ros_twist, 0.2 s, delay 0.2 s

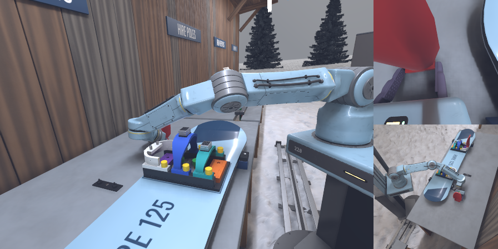R 608 -347 15, -52 -62 -58, -76 64 -1, 66. Base. Camera 715 425 325, -25 -92 -30, -96 28 -7

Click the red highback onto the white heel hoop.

twist: {linear: {x: 0.018, y: 0.019, z: 0.019}, angular: {x: 0.00, y: 0.00, z: 0.00}}
gripper: {position: 0.066}
cmd_vel: {linear: {x: 0.000, y: 0.000}, angular: {z: 0.00}}
